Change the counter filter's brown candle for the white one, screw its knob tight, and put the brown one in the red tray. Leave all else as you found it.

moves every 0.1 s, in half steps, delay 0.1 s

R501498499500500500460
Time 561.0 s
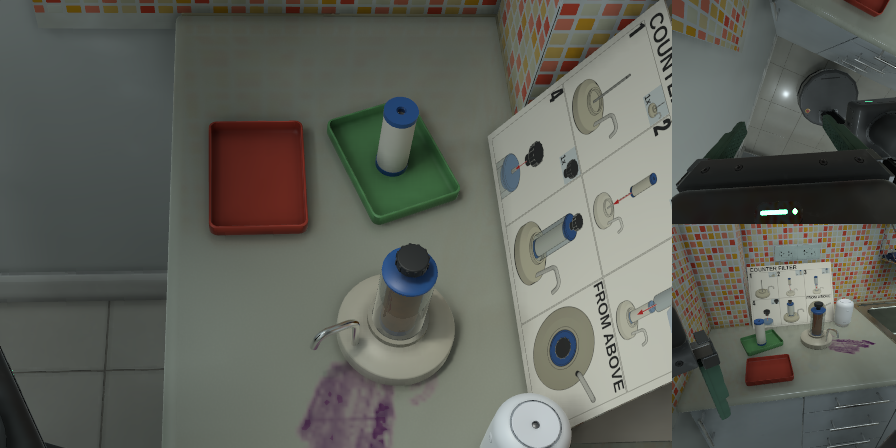C558 R405709461500600500549500413110e407622373

R518500490500506500460
R541502477500516500460
R566502463500524500500
R585504454500532500460
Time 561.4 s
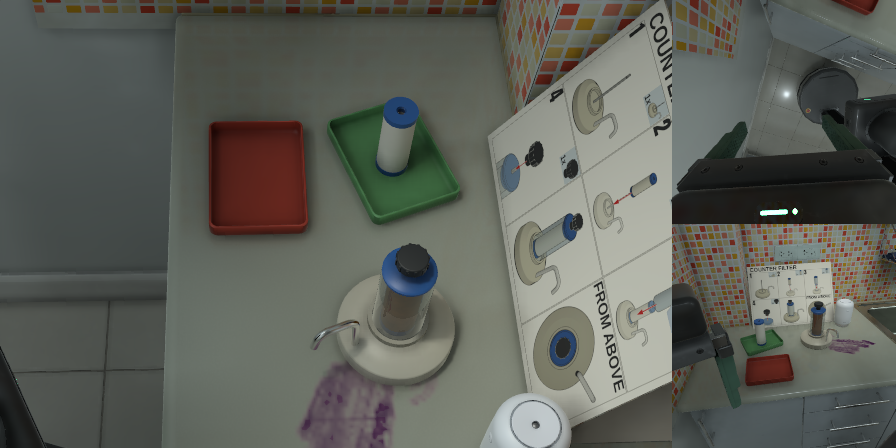C558 R411710458500600500542500409097e408621371

R595506450500536500472
R595506450500536500500
R595506450500538500500
R597506449500538497500
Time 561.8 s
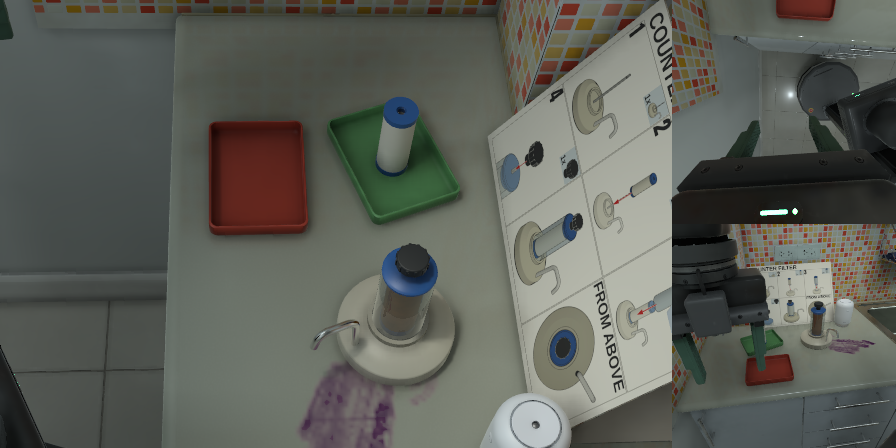C558 R431711447499600500516500401064e412620363

R597506449500536497500
R597506449499536499500
R597504449499538499500
R597506449499538499500
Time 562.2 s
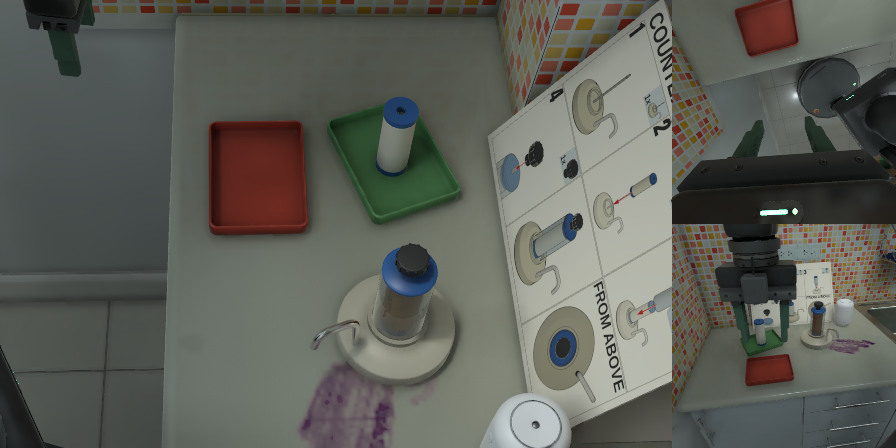C558 R452712436499600500488500401058e414619359

R597506449500536500500
R598506451499536499500
R598506451499538499500
R597506449499538499500
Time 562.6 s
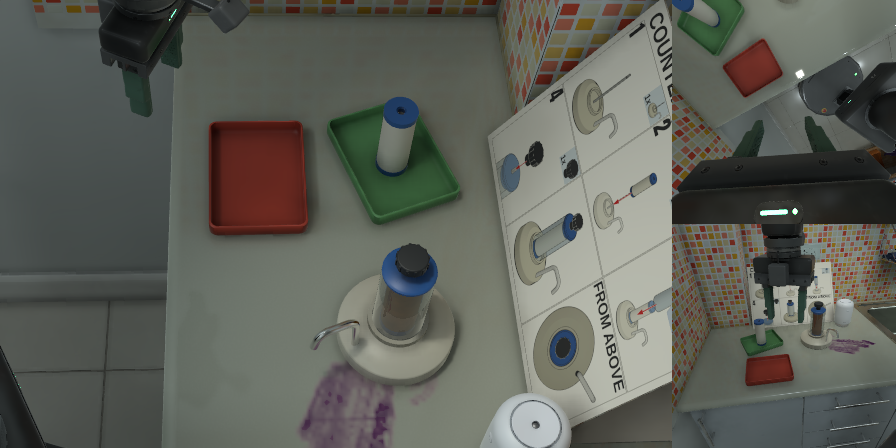C558 R473714425499600500460500408058e418620359

R597506449500536497500
R596506452500536497500
R596506452499538499500
R598506451499538499500
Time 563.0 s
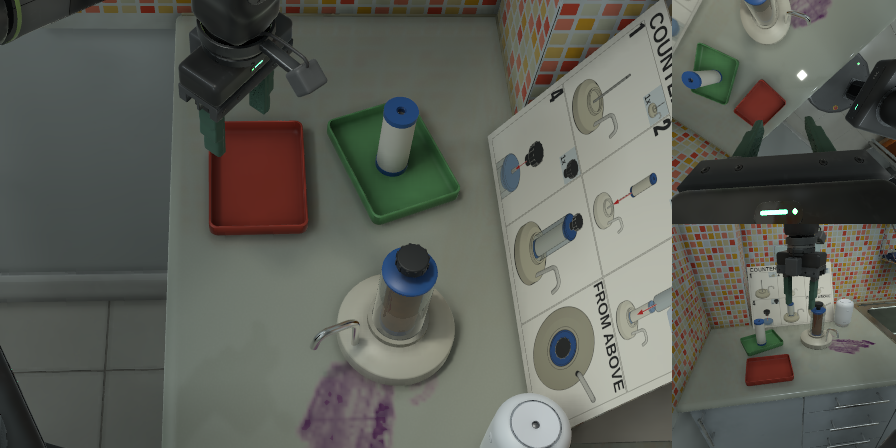C558 R494715414500600501436500423058e424620363

R597506449499536499500
R597506449499536499500
R596506452499538499500
R595508450499538499500
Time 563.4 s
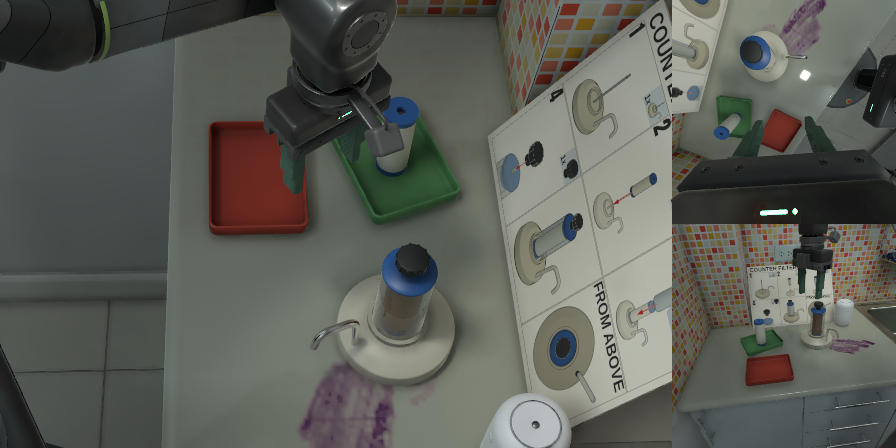C558 R515717403500600500417500444058e436623366

R594516452499536499500
R589524453500534500500
R570532462500526500500
R544536477500516497500
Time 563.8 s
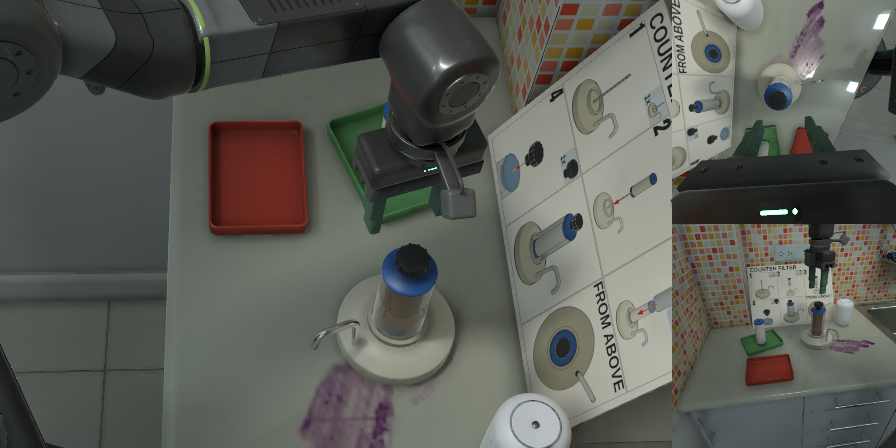C558 R535721392499600500405499468058e451628369

R518528490500508497500
R504510496
hold
hold
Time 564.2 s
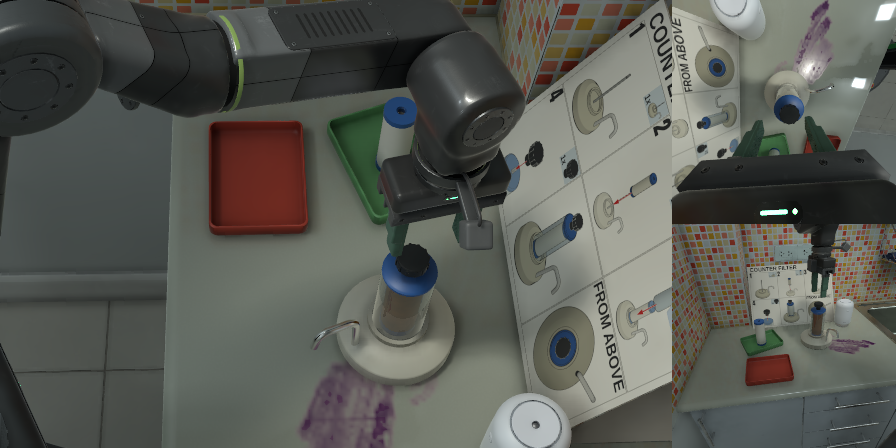C558 R540726390500600501404500474058e457631369

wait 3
R496498501
hold
hold
R496500498
R492514497
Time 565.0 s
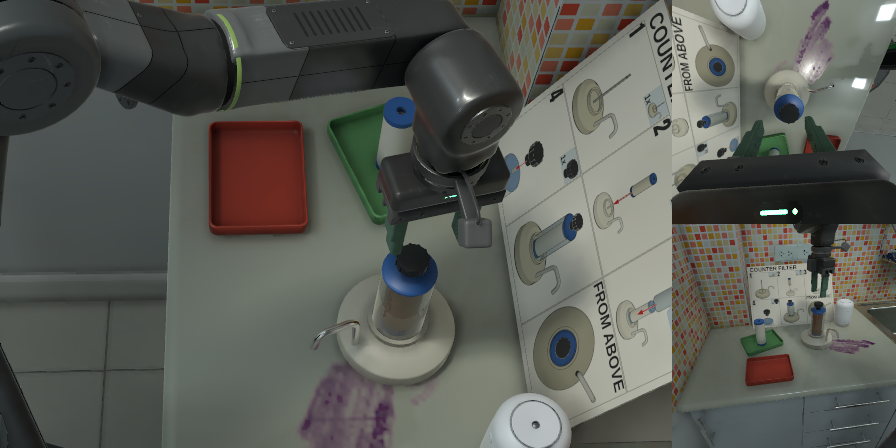C558 R539726390500600500404500473058e457631369

R489530497
R487542498
R489544497
R492538497
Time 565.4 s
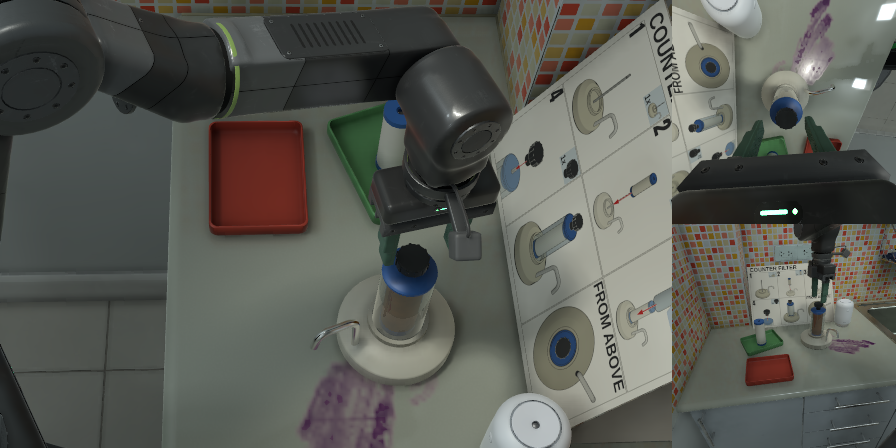C558 R538732390500600500404500473058e458631370

R496530498
R497516500
hold
hold
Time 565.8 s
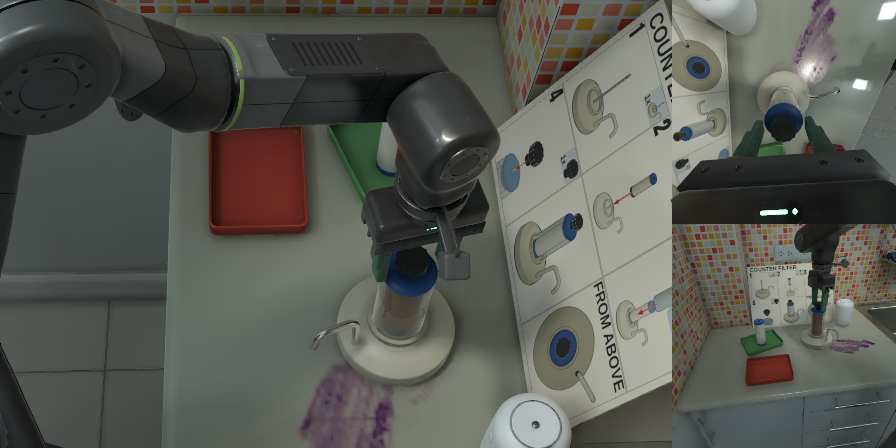C558 R537739389500600500404500473058e460632371

R497498500500500500460
R499498499500500500460
R499498499500500500460
hold
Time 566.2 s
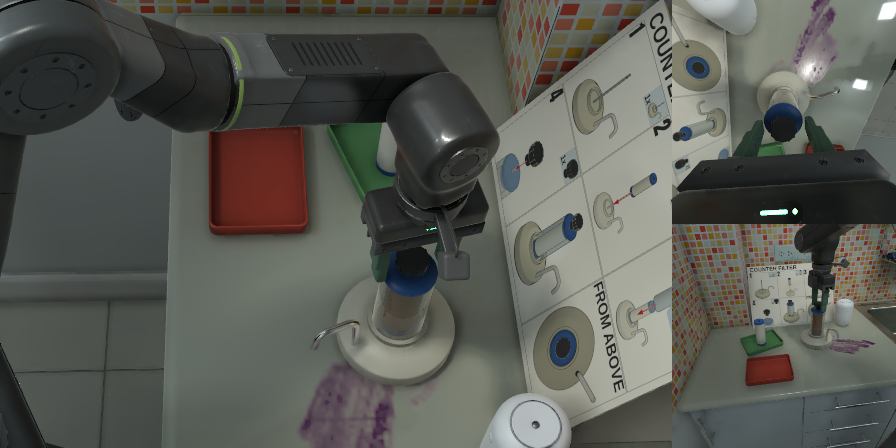C558 R537739389500600500404500473058e460632371

R497498500500500500460
R497498500500500500467
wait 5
R497498500500458500500
R497498500500414500500
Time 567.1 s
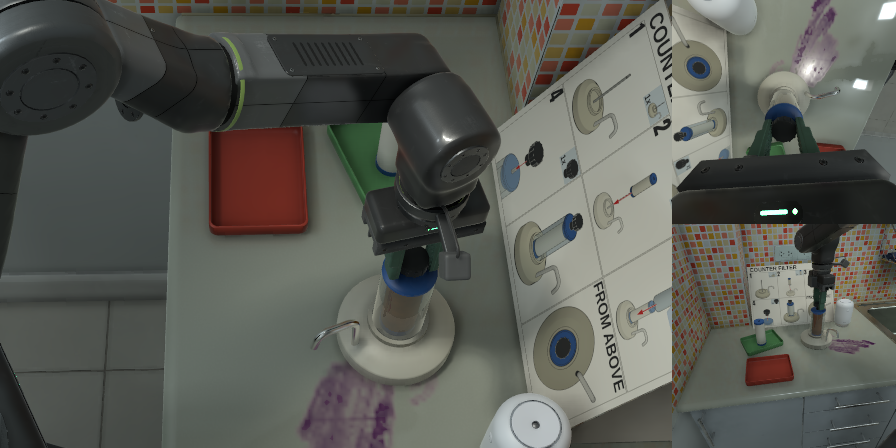C558 R537739389500600500404500474032e460632371

R497496500500400500500
R497494500500398500500
R497494500500398500500
R497494500500398500500
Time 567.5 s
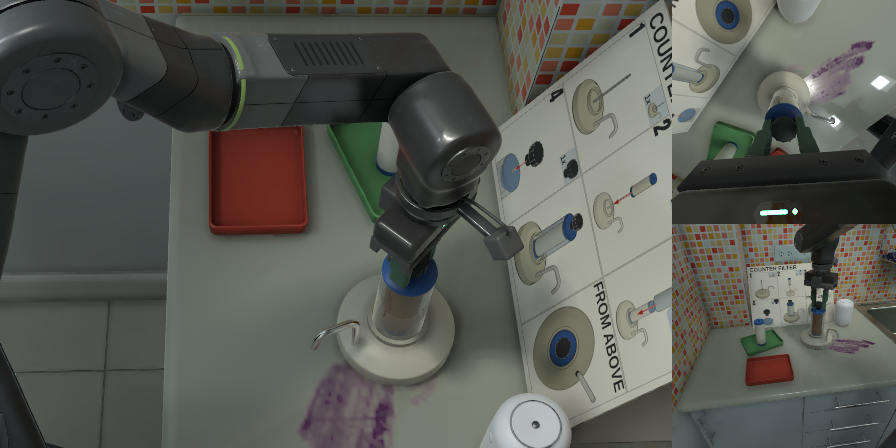C558 R537738389500600500444500417032e460632371

R497494500500398500500
R497494500500398500500
R497494500500398500500
R497494500500398500500
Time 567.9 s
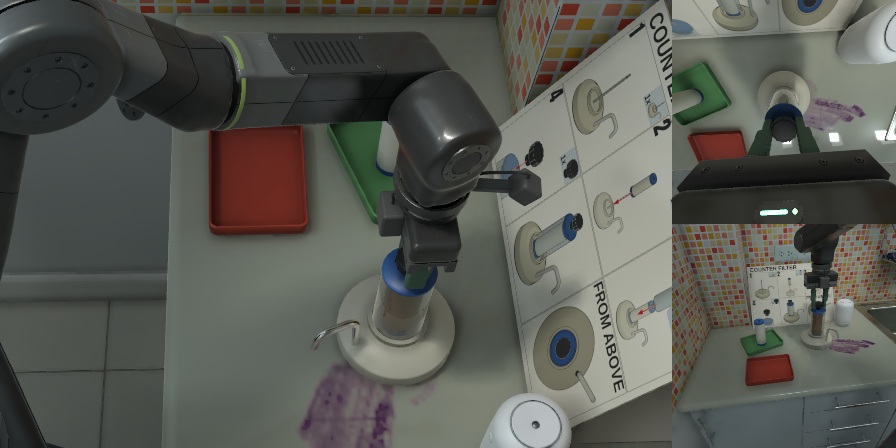C558 R537738390500600500518500402032e460632371

R496494501500398500500
R496494501500398500500
R494494500501398501500
R496494498501400501500
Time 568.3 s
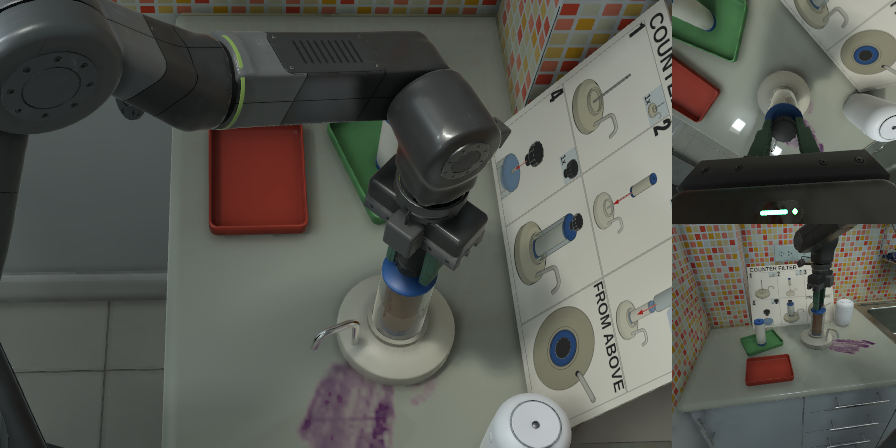C558 R537738390500600499582500443032e459632371

R496494498501400501500
R494494500501398501500
R494494500501398501500
R496494498501398501500
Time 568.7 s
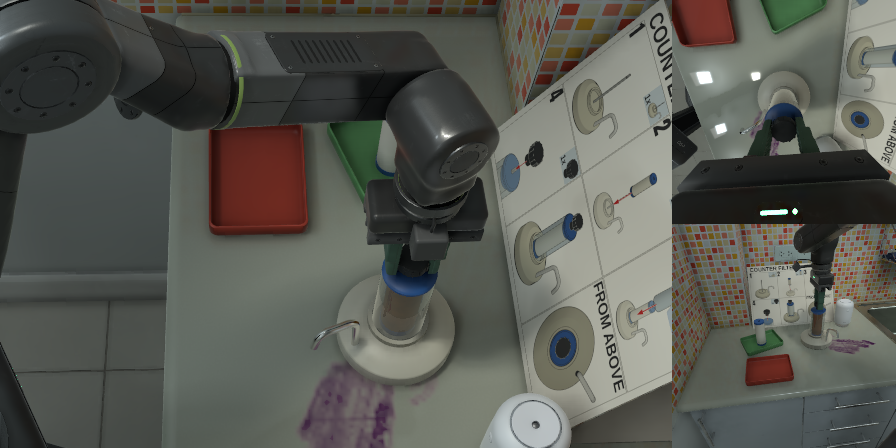C558 R537738390500600500599500517032e459632371

R496494498500398500500
R496494498500398500500
R496494498500398500500
R496494498500398500500
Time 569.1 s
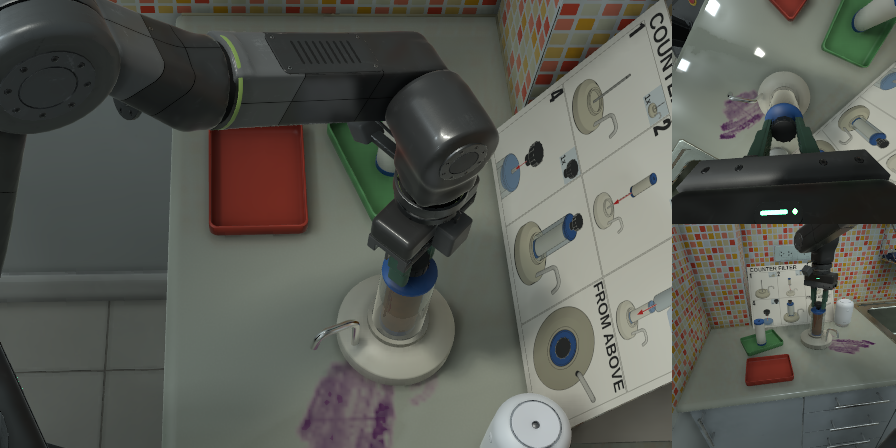C558 R537738390500600500558500581032e459632371

R496494498500398500500
R496494498500406500500
R496494498500442500500
R496494498500480500500
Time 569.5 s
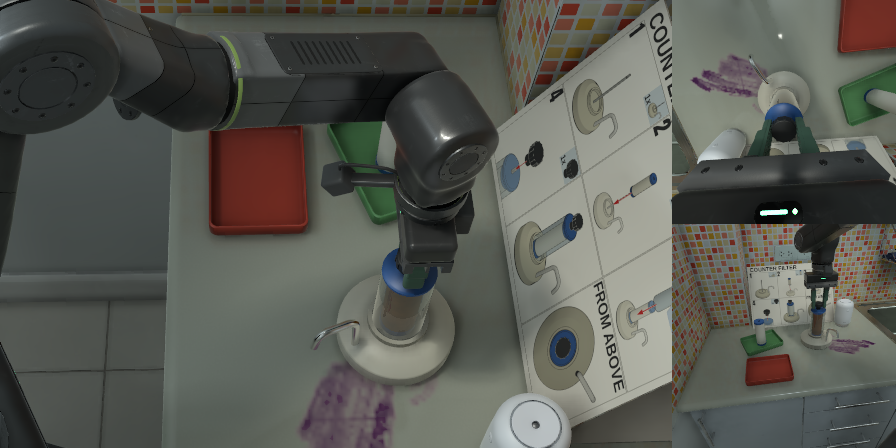C558 R537738390500600500487500599032e459632371

hold
hold
R496494498500500500514
hold
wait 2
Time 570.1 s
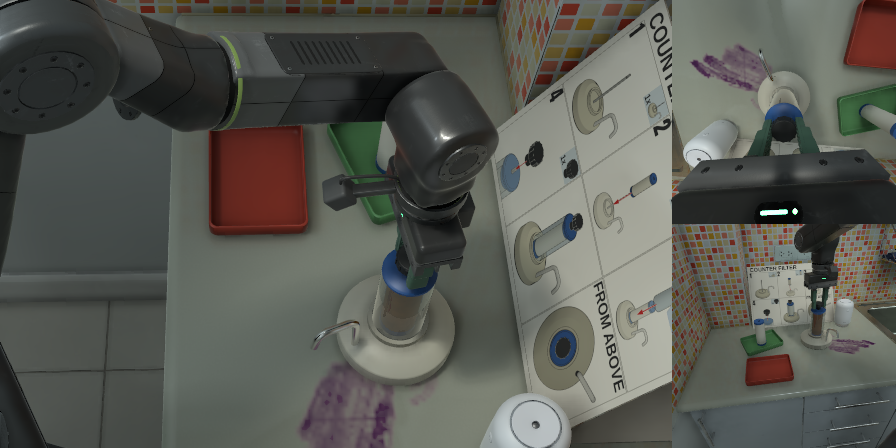C558 R537738389500600500477500597032e459632371

hold
hold
R500500500499526501500
R499500499500570500500
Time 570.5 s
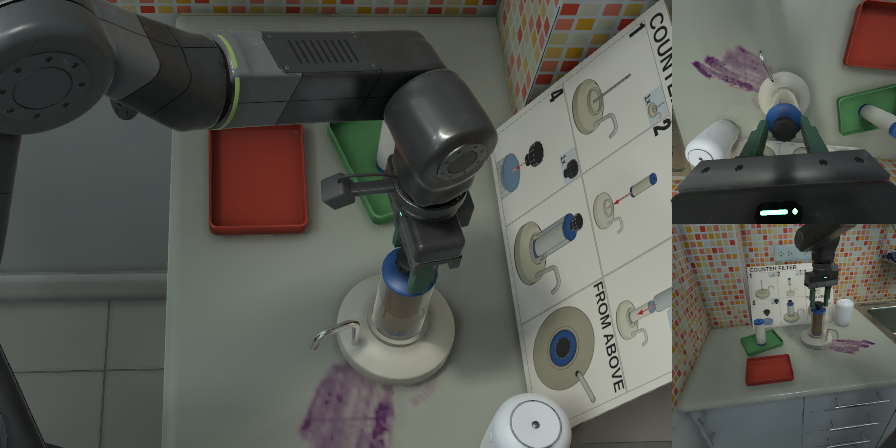C558 R537738389500600500477500597046e459632371

R499502499500600500500
R497502500500610500500
R499502501500610500500
R500500500500608500500
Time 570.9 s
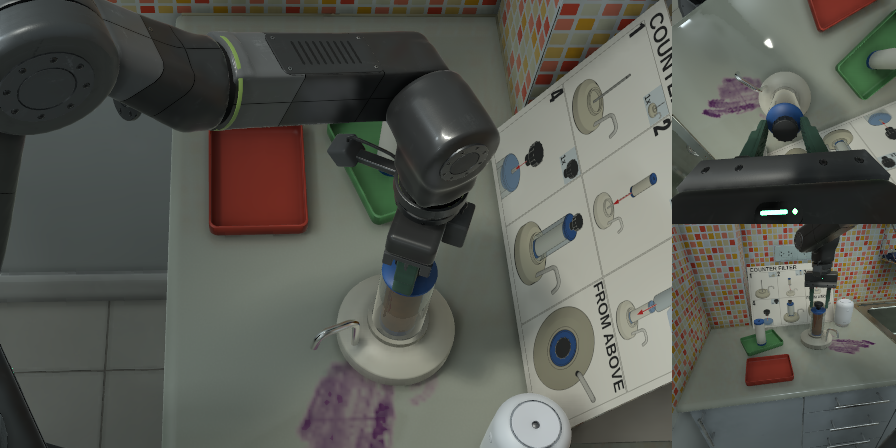C558 R537738389500600500543500590046e459632371

R499500499500608500500
R497500500500610500500
R497498500500610500500
R499498499500610500500
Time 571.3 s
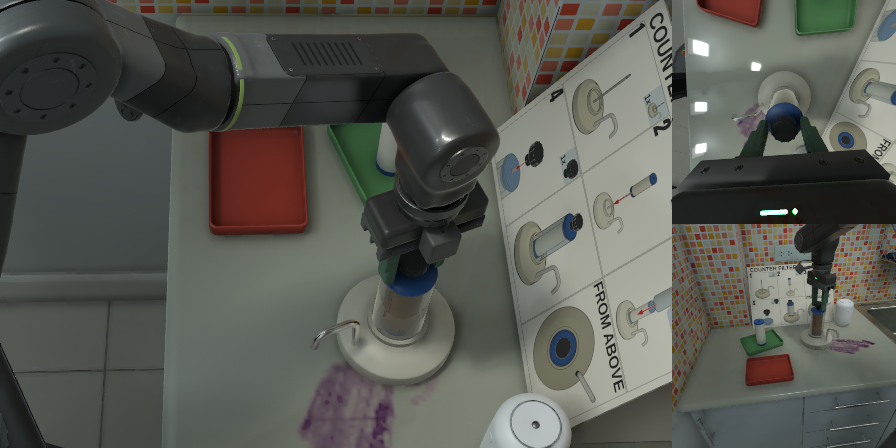C558 R537739389500600500596500529046e460632371

R499498499499610501500
R497498500499608501500
R497498500500608500500
R497498500500610500500
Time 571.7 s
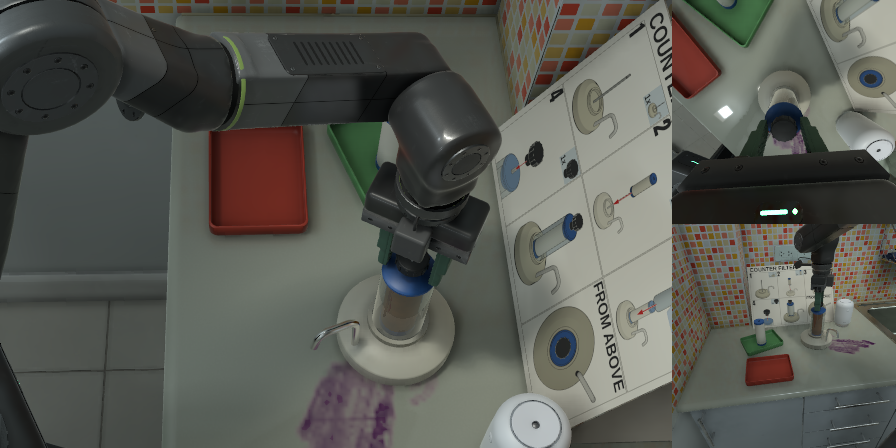C558 R537739389499600500586500449046e460633371

R499498499500610500500
R500500500499610499500
R499500499499610499500
R497498500500608500500
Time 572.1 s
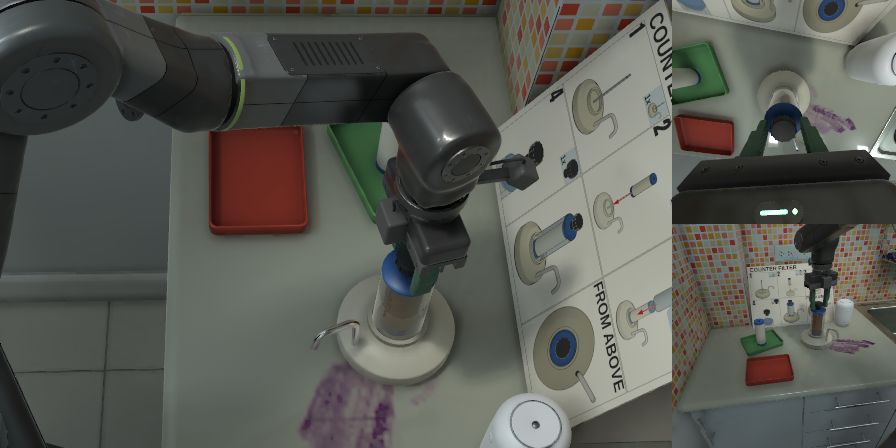C558 R537739389500600500519500402046e460632371

R497498500500608500500
R497498500500610500500
R497498500500610500500
R499498499501610499500
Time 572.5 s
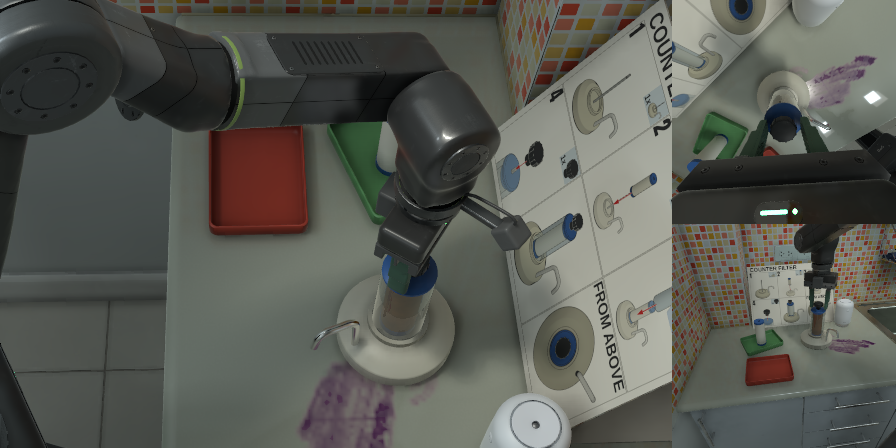C558 R537739389500600500440500420046e460632371

R499500499501608499500
R497500500500608500500
R497498500499610501500
R500498500500610500500
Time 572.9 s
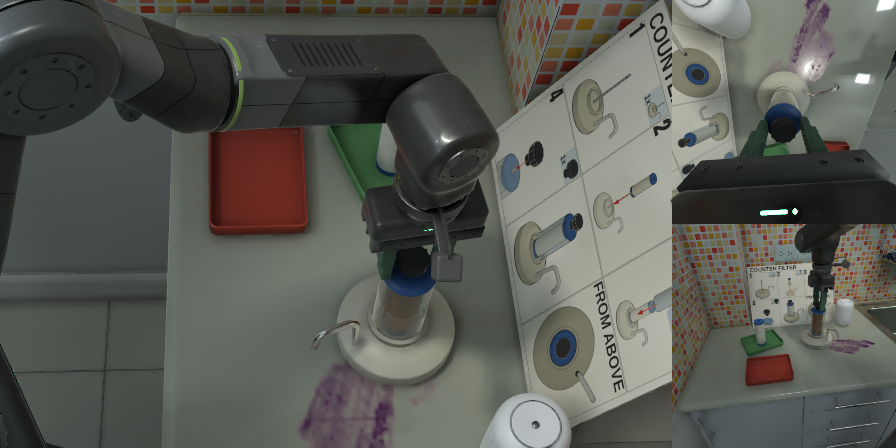C558 R537739389500600500400500491046e460632371

R499498499499610499500
R497498500499610499500
R497498500500584500500
R499498499500538500500
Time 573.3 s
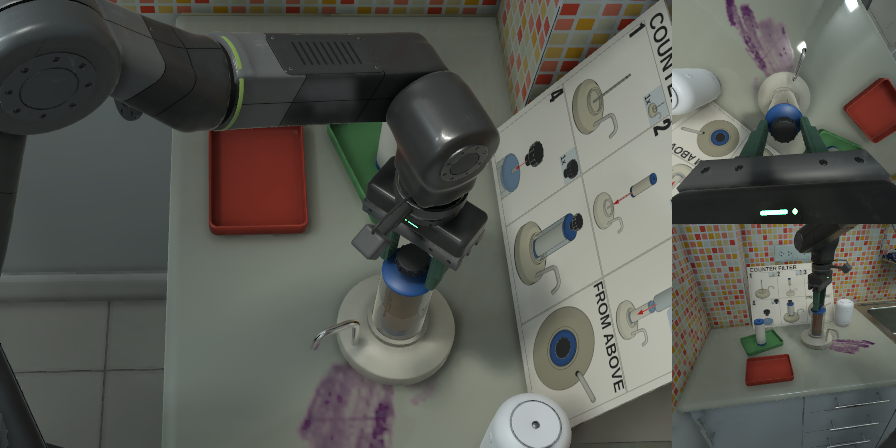C558 R537738389500600500427500568046e459632371

R499500499500510500500
hold
R497498500500498500460
R497498500500498500460
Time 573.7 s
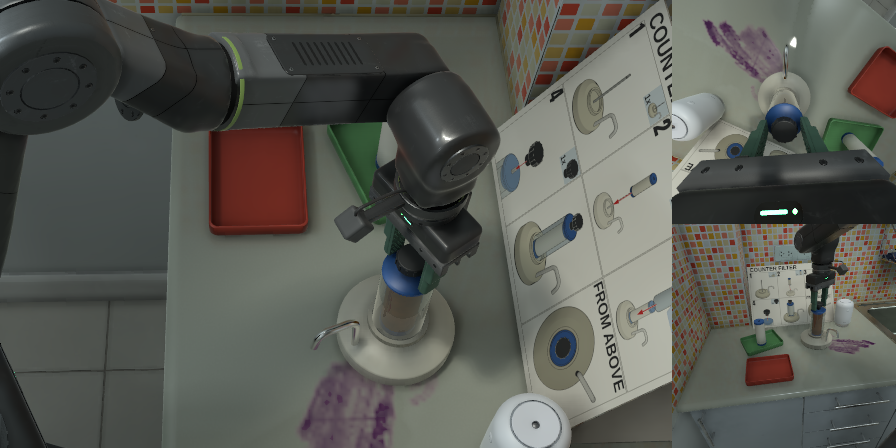C558 R537739389500600500440500580046e460632371

R497498500500500500460
hold
R499498499500500500490
R499498499500500500490
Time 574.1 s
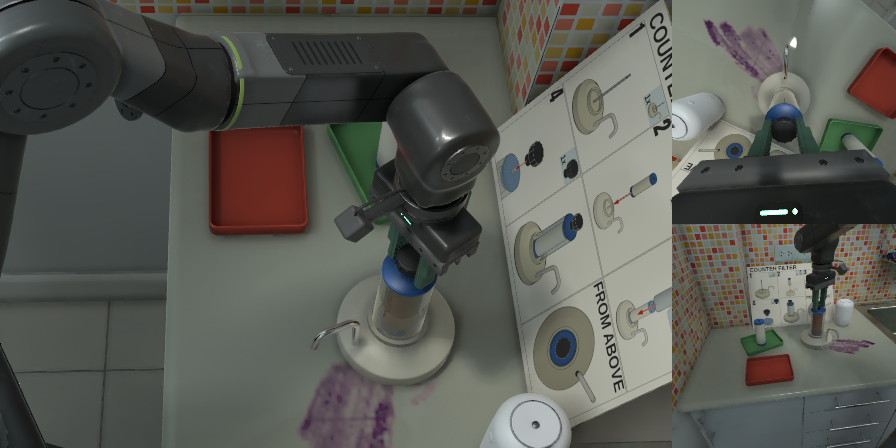C558 R537739389500600500440500580032e460632371

R499498499501500499490
hold
R500498500500500500500
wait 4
R499498499500454500500
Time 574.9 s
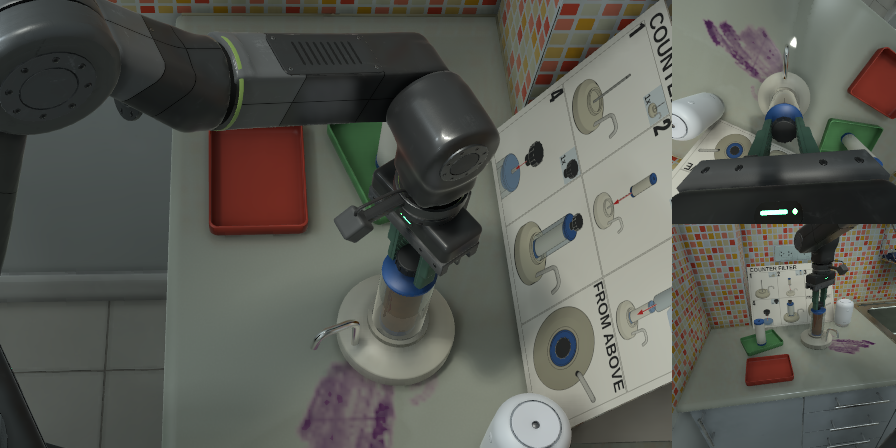C558 R537739389500600500440500580032e460632371

R499496499500406500500
R499496499500390500500
R499494499500392500500
R499494499500392500500
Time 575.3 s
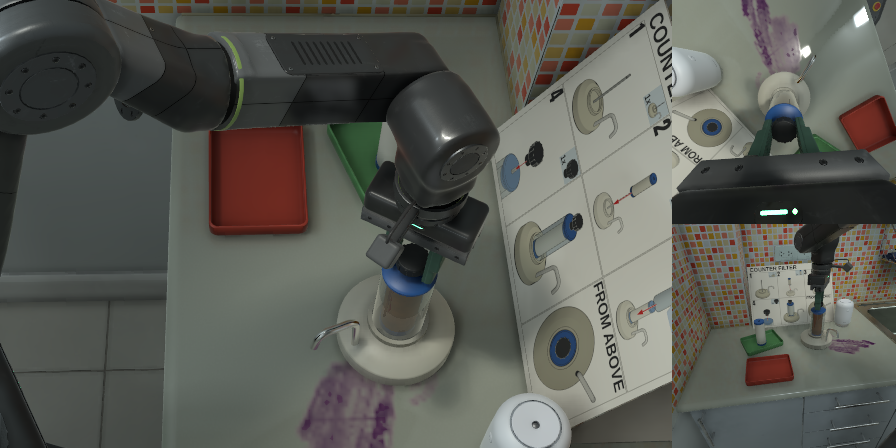C558 R537738389500600500407500536032e459632371

R499494499501390501500
R499494499501390501500
R497494500500390500500
R497494500500390500500
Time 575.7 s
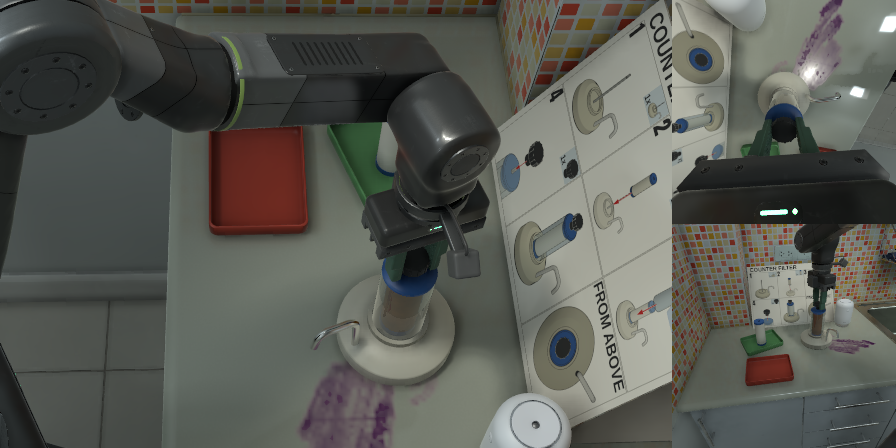C558 R537738389500600500411500455032e459632371

R497494500500390500500
R497494500500390500500
R497494500500390500500
R497494500500390500500
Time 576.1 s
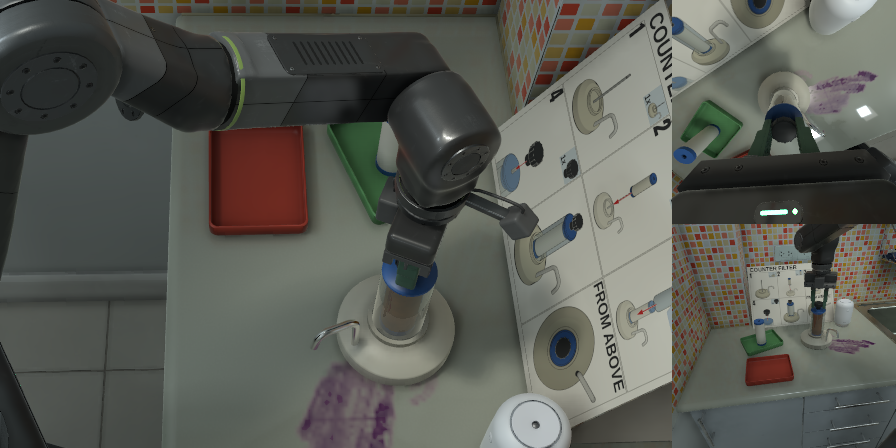C558 R537738389500600500474500403032e459632371

R497494500500392500500
R496494498500392500500
R496494498500390500500
R496494498500390500500
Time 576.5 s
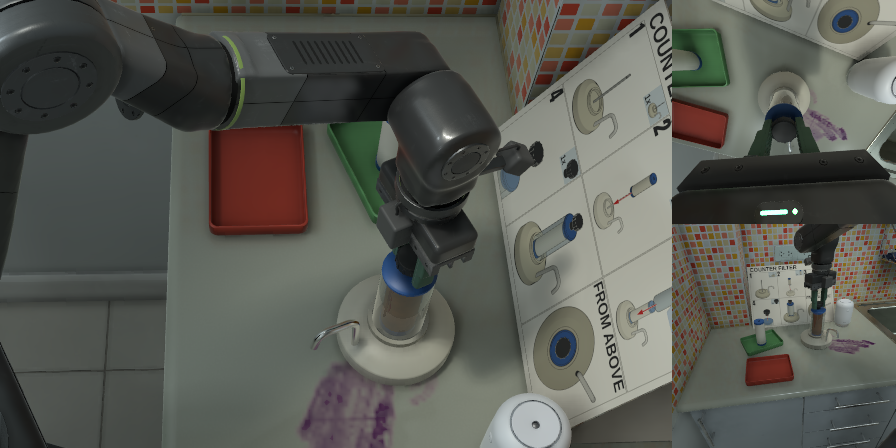C558 R537738390500600500554500416032e459632371

R496494498500390500500
R496494498500390500500
R496494498500390500500
R496494498500390500500
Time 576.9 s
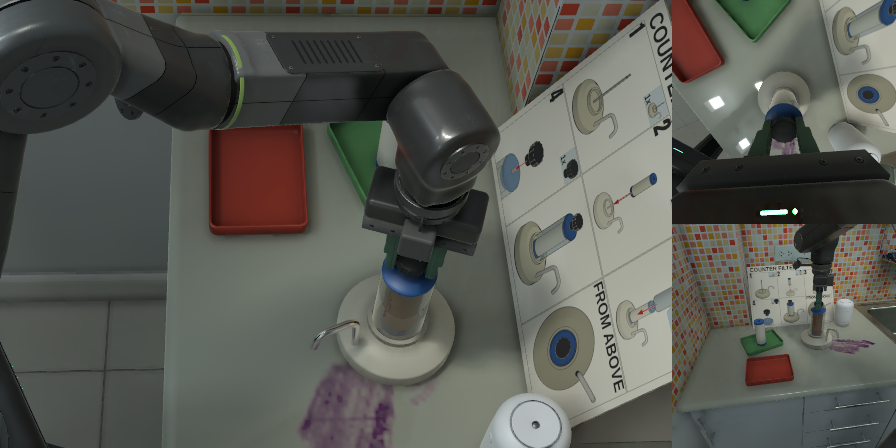C558 R537738390500600500599500484032e459632371

R496494498500390500500
R496494498500390500500
R497494497500392500500
R497494497500392500500
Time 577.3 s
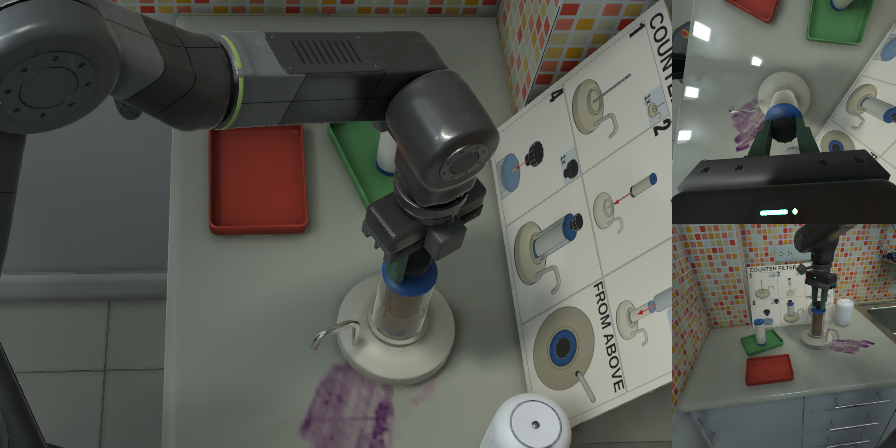C558 R537738390500600500578500563032e459632371

R497494497500390500500
R497494497500390500500
R497494497500398500500
R497494497500436500500
